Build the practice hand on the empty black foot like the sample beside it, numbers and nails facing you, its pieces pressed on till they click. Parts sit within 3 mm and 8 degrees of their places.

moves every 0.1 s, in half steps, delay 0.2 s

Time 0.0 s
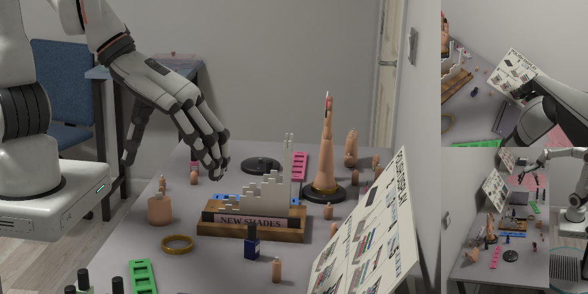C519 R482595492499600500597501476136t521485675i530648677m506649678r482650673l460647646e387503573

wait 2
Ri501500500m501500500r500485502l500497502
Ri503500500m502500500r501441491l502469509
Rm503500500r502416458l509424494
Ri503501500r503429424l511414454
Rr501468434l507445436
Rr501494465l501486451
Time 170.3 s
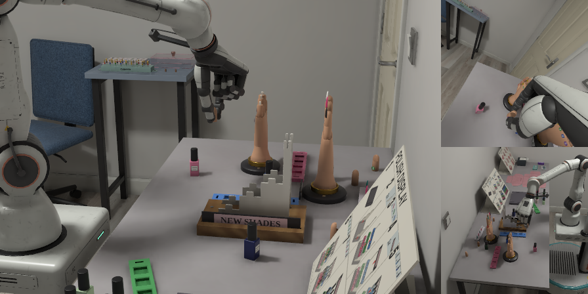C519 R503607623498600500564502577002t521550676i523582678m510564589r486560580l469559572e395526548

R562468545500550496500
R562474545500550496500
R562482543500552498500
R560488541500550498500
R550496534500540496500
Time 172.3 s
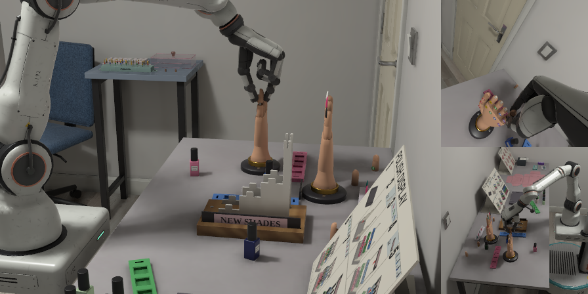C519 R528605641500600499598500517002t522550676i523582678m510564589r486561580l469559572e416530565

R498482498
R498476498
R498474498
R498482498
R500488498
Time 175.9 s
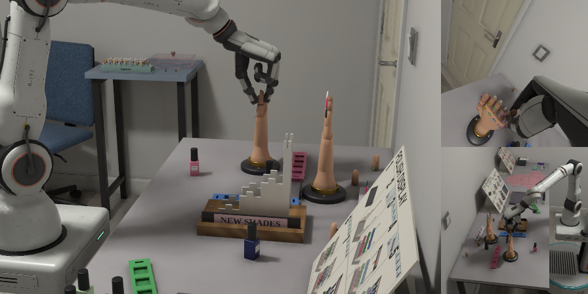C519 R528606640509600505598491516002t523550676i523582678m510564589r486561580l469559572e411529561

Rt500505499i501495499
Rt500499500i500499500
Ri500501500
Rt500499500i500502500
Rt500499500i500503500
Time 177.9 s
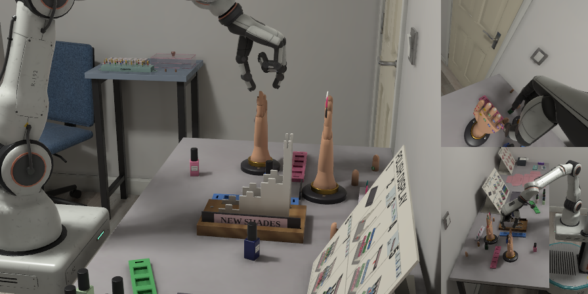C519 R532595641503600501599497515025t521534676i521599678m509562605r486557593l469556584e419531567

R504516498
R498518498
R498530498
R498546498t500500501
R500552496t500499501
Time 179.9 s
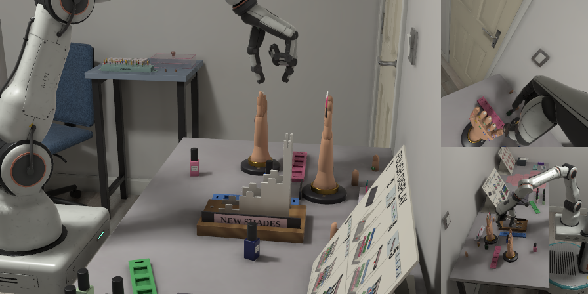C519 R536592642500600500599500515026t522534677i521599678m509562605r486558594l469556584e422533569

B500524500
B500536500
B501547500
B501555500
B501561500
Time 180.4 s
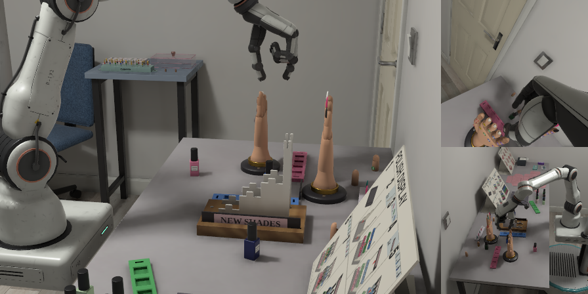C519 R539592656500600500599500515026t522534677i521599678m509562605r486558594l469556584e425533583

R498498498 B500565500
B500564500
B501563500
B501558500
B501553500
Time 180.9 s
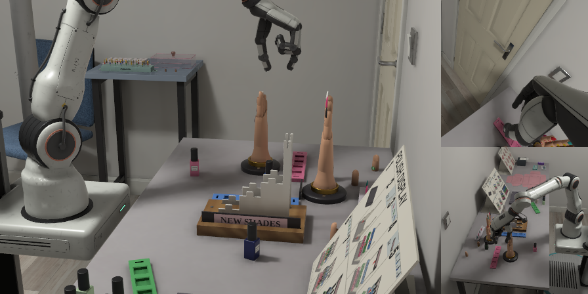C519 R544592687500600500599500515026t522534677i521599678m509562605r486558594l469556584e431533616

B500543500
B500532500
B500521500
hold
hold
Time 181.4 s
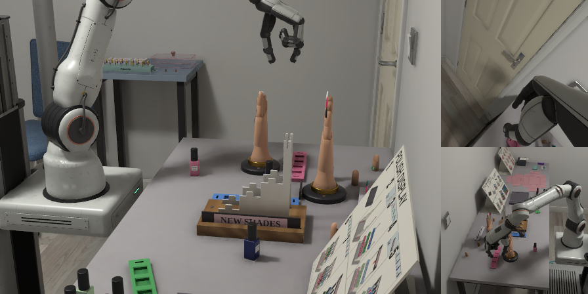C519 R549592710500600499599500515026t522534677i521599678m509562605r486558594l469556584e435533637

hold
hold
hold
hold
hold
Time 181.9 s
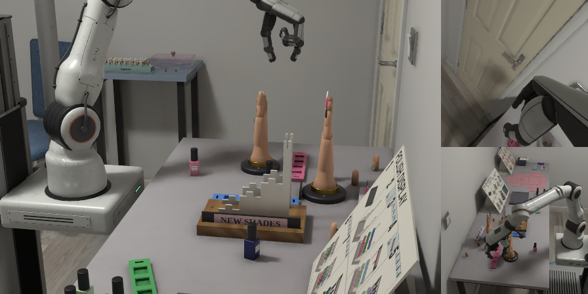C519 R549592711500600500599500515026t522534677i521599678m509562605r486558594l469556584e435533637

hold
R507518488500506500500
R519540473498512500500
R536552452496522500500
R547546436494532498500
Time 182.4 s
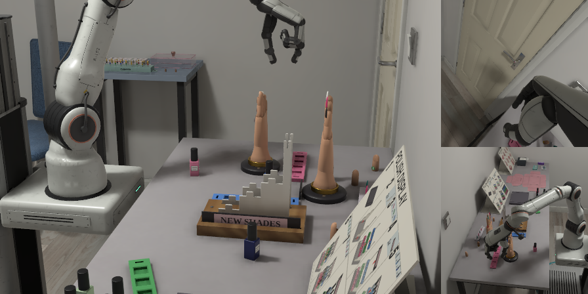C519 R551597708500600499599501511026t522534677i521599678m509562605r486558594l469556584e436533638

R554542423492538500500
R554536419492538500500
R554536415492538500500
R550536414492538500500
R546536414490538502500
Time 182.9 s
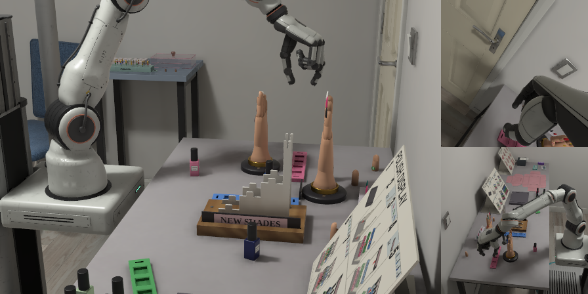C519 R565608688498600494598501478026t522534677i521599678m509562605r486558594l469556584e445537640

R546538410490540502500
R544538410492538502500
R540536406492538502500
R538534406492538502500
R534534406492538504500
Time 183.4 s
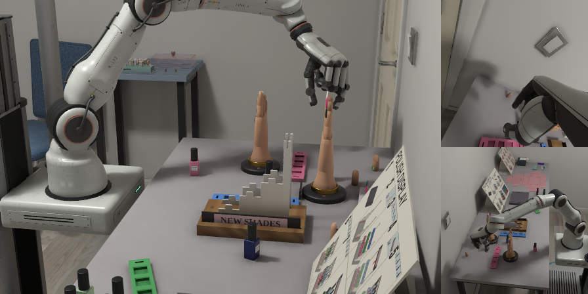C519 R578620662491599489581501442026t522534677i521599678m509562605r486558594l469556584e459546641

R531536402492538504500
R529536402492536504500
R525536401492536506500
R521536403494536506500
R518540407496534506500
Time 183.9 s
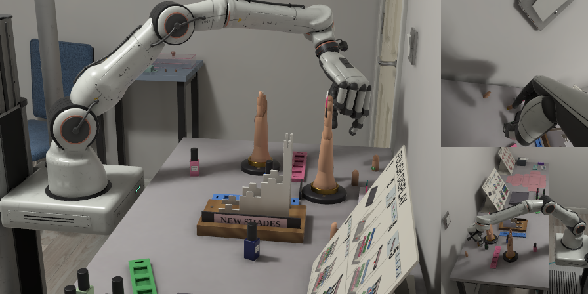C519 R586630636482598488556501417026t522534677i521599678m509562605r486558594l469556584e474559638

R516546411496532506500
R509546434496524504500
R504538462496514502500
R499522484
R498510496
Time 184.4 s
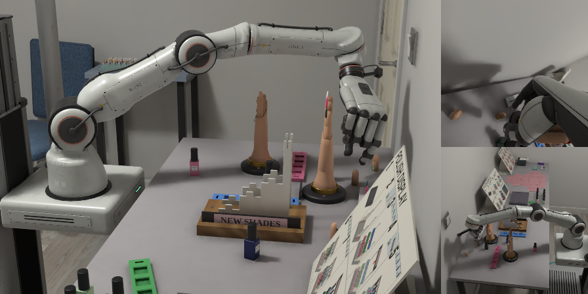C519 R589641619476597491536500407026t522534677i521599678m509562605r486558594l469556584e486575633

R498500498
R498498500500500500500
hold
hold
R498496498
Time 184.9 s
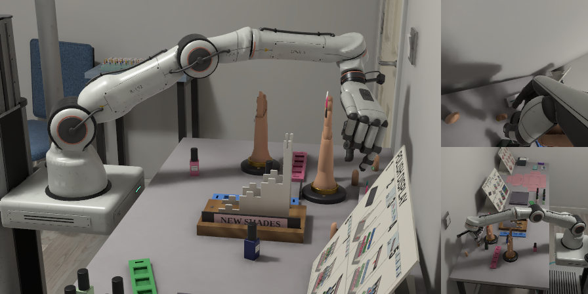C519 R589642619476597490536500407026t522534677i521599678m509562605r486558594l469556584e486576633

hold
R498502498
R498520498500494500500
R498540498500490500500
R498548500
R498542500
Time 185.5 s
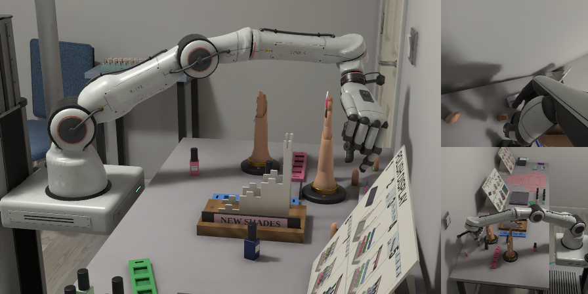C519 R589645618476596490539500408026t522534677i521599678m509562605r486558594l469556584e486574633

R498526498
R498508498
R498500498
hold
hold
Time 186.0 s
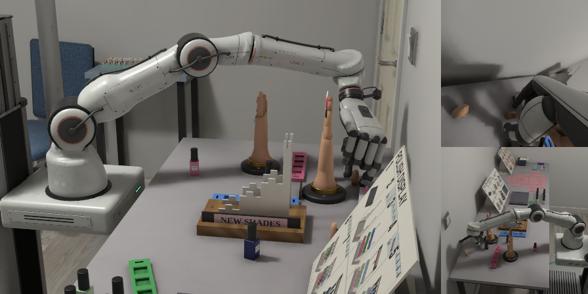C519 R589653618476596489541500409026t522534677i521599678m509562605r486558594l469556584e486575633

hold
hold
hold
R496496498
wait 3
Rt499502500i500496500
Rt499504500i500493500
Rt500504500
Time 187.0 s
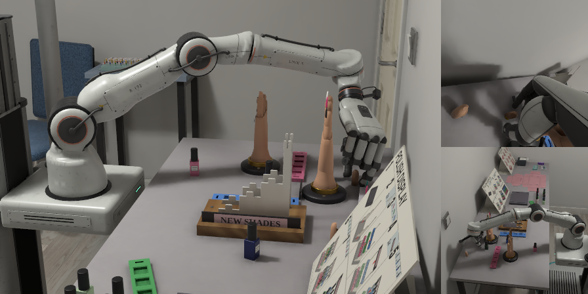C519 R589653618476596489541500409026t522534677i521599678m509562605r486558594l469556584e486575633

Rt500504500i500493499
Rt500504500i500493499
Rt500504500i500494500
Rt500504500i500496500
Rt500504500i501496500
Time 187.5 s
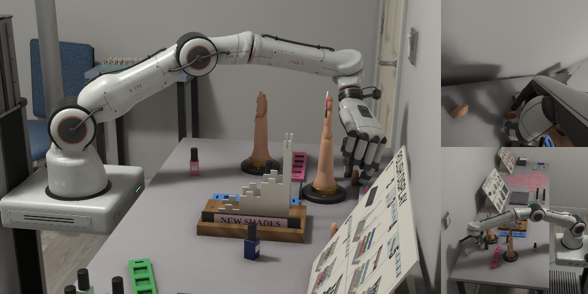C519 R589653618476596489541500409013t521540677i522588678m509562605r486558594l469556584e486575633

Rt500504500i501495500
Rt500504500
Rt500505500i500495500
Rt500505500i500495500
Rt500502499i500498499
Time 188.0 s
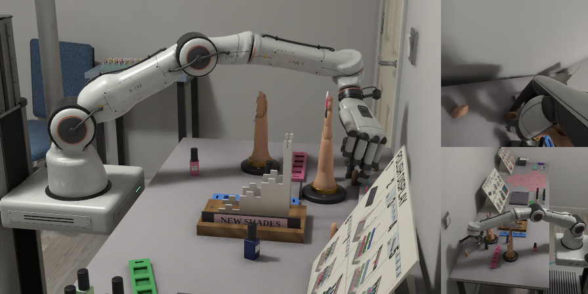C519 R589653618476596489541500409006t522545677i523583678m509562605r486558594l469556584e486575633

Rt500505498i501494498m500500498r500500498l501500498
Rt501509497i502491496m500499495r500500496l501501496
Rt501510497r500500496
Ri502491497m500500495r500500496l501501496
Rt501510498m500500495r500500496l501501497
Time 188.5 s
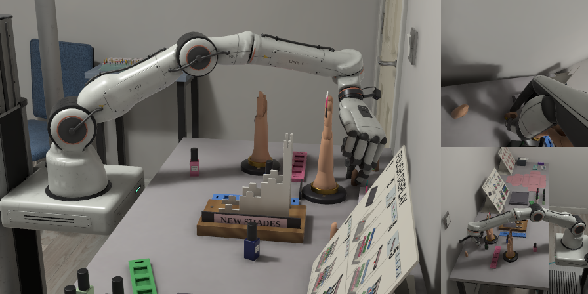C519 R589653618476596489541500409003t521547676i523580678m509561601r486558590l470557581e486575633

Rr500500496l500501497
Ri501491497m500500496r500501496l500501497
Rm500500496r500501496l500501497
hold
Rm500500496r499501496l500501497
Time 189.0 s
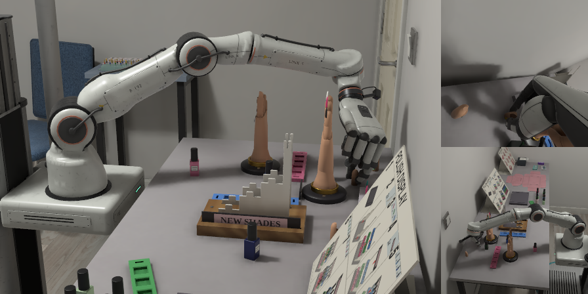C519 R589653618476596489541500409003t521547677i523581678m509562595r486558585l470558576e486575633

hold
Rm500501497r499501497l500501498
Rm500502498r500502498
hold
hold
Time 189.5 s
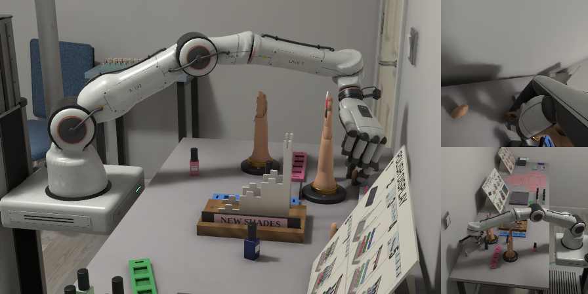C519 R589653618476596489541500409004t521547677i523581678m509563590r486560580l469560572e486575633

R498482498
R496462498
R496434498
R496416498
R498404498
R494400500500498500500
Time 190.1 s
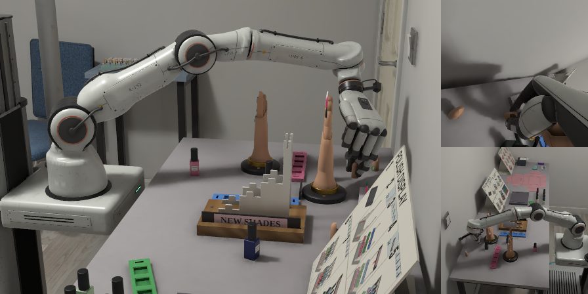C519 R589640618476597489541500409004t521547677i523581678m509564589r486560579l469560572e484572632

R483400513500490500500
R469406528500482500500
R458422538500476500500
R448436545500470502500
R436444553500464502500
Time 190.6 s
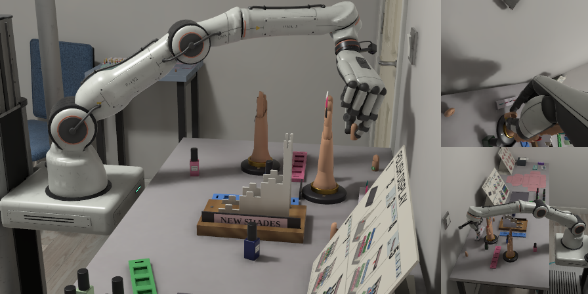C519 R585618622478597487549500413004t521547677i523581678m509564589r486560579l469560572e476560633

R431450557500460500500
R425454560500458498500
R421458560502456500500
R417462556502454500500
R414468552502454500500t502510497r499501500
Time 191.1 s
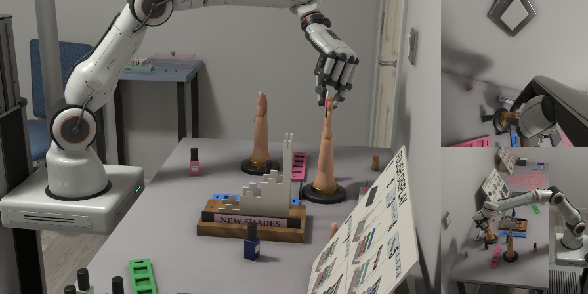C519 R566603639484597479579499439004t521547677i523581678m509564589r486560579l469560572e449538632

R410472550502452500500
R408476548500450502500
R410480542502452502500
R410484538502454502500
R425488528502462500500
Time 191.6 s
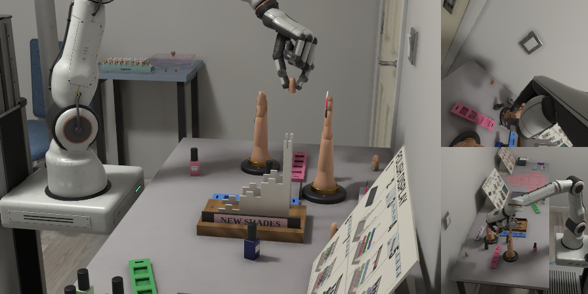C519 R543597653496596474598499481004t522547676i523581678m509564589r485561580l469560572e420527623

R445492519502470502500
R468494510502482502500
R486496503
R496498500
R500498498502500502500
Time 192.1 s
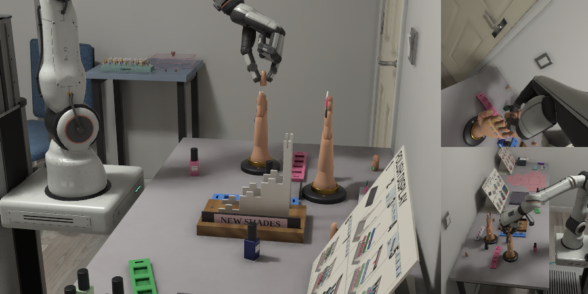C519 R531595658502596474600499505004t522547676i523581678m509564589r485561580l469560572e406526616

hold
hold
hold
R500510498
R502522498
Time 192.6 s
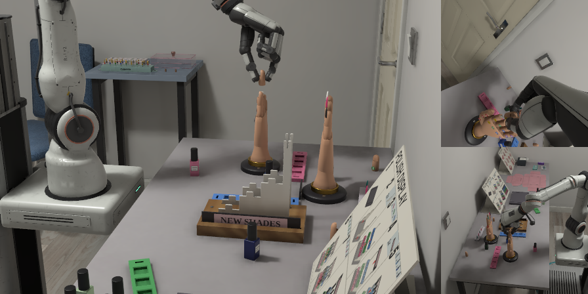C519 R531595658502597474600500505004t522547676i523581678m509564589r485561580l469560572e406526616

R502524498
R500516498
R498512498
R498512500
hold
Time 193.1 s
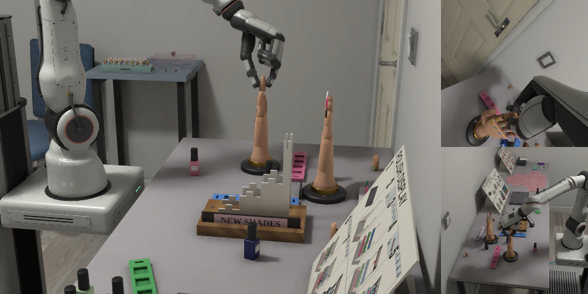C519 R531600658501597474600500505004t522547676i523581678m509564589r485561580l469560572e407526617

R498502498
hold
hold
Rt501507498i500493498
Rt500502499i500498499
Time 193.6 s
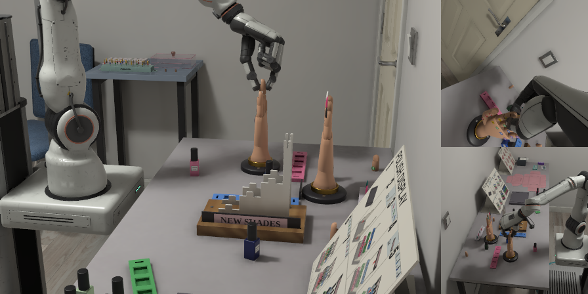C519 R531601658502597474600500505004t522548676i523581678m509564589r485561580l469560572e407526617

Rt500499500i500501500
Rt500499500
Rt500498500i500502500
R500496498t500498500i500502500
Rt500495500i499507500m500499502r500499502l500499502
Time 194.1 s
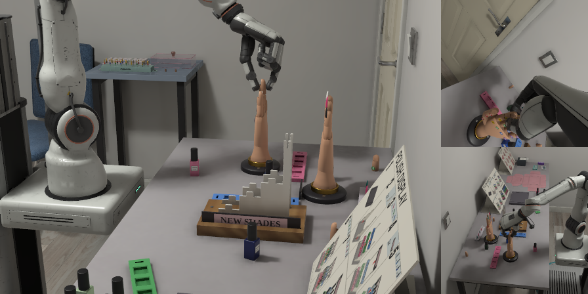C519 R531601658501597474600500505006t522546676i523583678m509564590r485561580l469560572e407526617

Rt500490500i499513500m500501505r500500505l499500504
R498500498t500490500i499513500m500500507r500498505l500498505
Ri499509500m500496508r500497509l502497508
Rt500498500m499498509l502496505
Rm499499507r500499507l501499503
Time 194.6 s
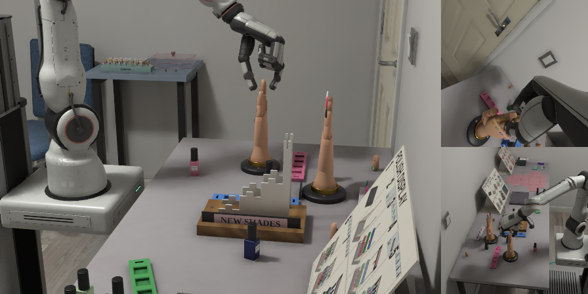C519 R531601658501597474600500505023t522535676i522596678m509564596r486559585l468558577e407526617

R500494498m499502505r500500503l500500503
R498478496504500500500m500501503r500500503
R500460496510500502500
R510452496518500501500l501499501
R522458495524500501500m500500501
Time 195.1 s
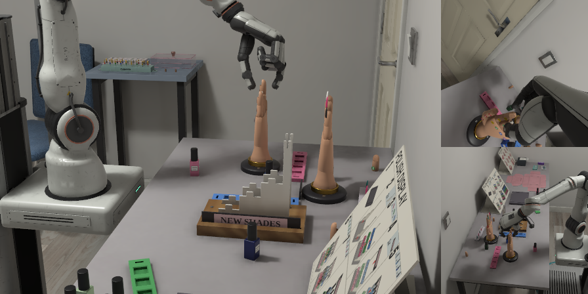C519 R531598658501597476600500505025t522534676i522599678m509562604r486557593l469556584e406526616

R534476494528500501500
R540492496528500501500
R530506495520500501500
R510512498
R500518498
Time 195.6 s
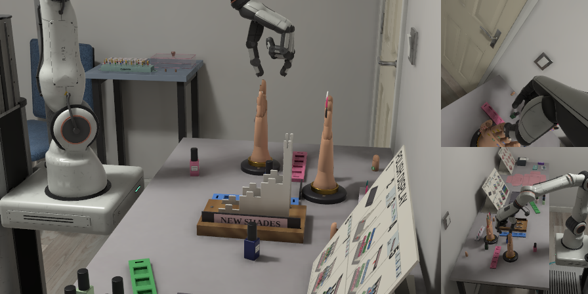C519 R539592658499600498600501505025t522534676i522599678m509562605r486557594l470555584e409526617

R498522498
R498536498
R498548498
R498550498t499498501
hold
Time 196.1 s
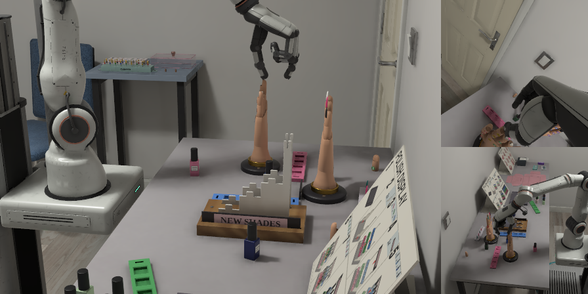C519 R539594659500600501600500505024t521536676i522599678m509562605r486557594l470555584e409526617

Rt500497502
Rt501496502
R502542496t501495503
R502514496
R504486496498500494500t501495503
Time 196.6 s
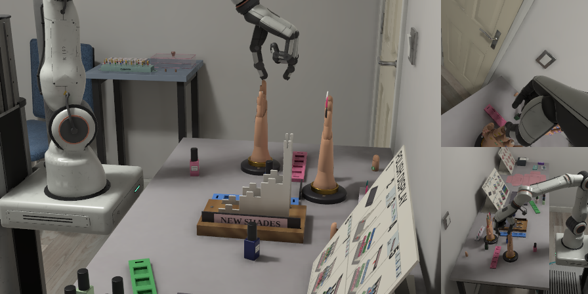C519 R539594659497600501600502505022t521537675i522599678m509562605r486557594l470555584e410526618

R524486493494492492500t501495502
R546494490488480493500t500499500
R571512487484470495500t500502499
R589522484480464493500t500503498
R595530481480464491500
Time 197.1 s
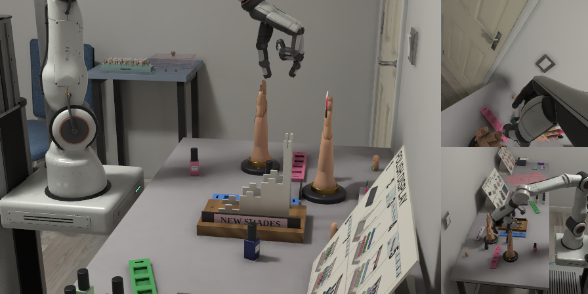C519 R549593657500600492598501519027t522532678i522599678m509562605r486557594l470555584e418527620

R593536482482464491500
R593542482481462489500
R589544480483462487500
R585544480485464485500
R585546480485464485500
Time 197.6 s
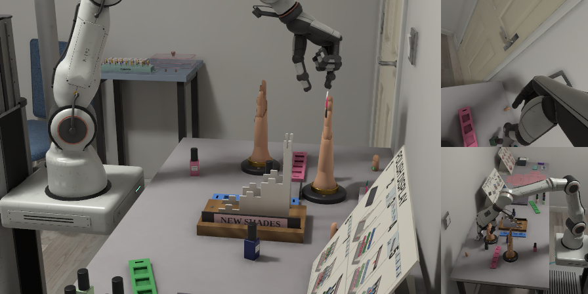C519 R575604652512596476586501551025t522534677i522599678m509562605r486557594l470555584e439532624

R585550482485464485500
R585554480485464483500
R581558480487466483500
R573560480491468482500
R549558486495478486500
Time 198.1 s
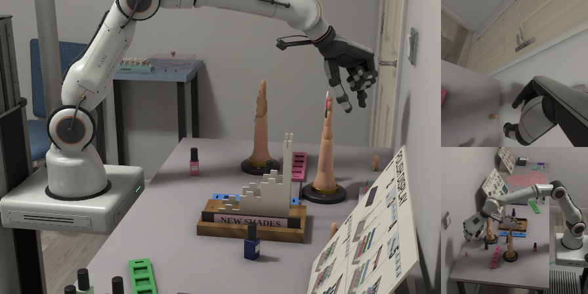C519 R599618646533590471564502576025t522534677i522599678m509562605r486557594l470555584e458542623

R528552491498488490500
R510530498500494496500
R502508498500498498500
hold
hold
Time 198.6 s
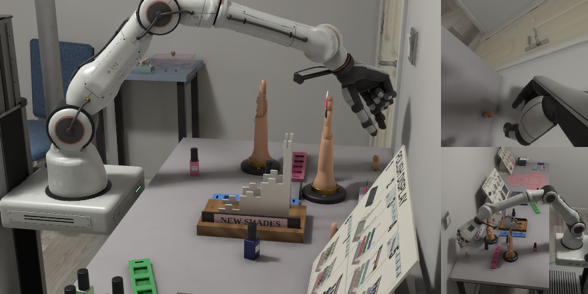C519 R607628645541587472555500583025t522534677i522599678m509562605r486557594l470555584e465547622

hold
R498508498e500510500
R496524498e500528500
R496542498e500542500
R498544498e502544500
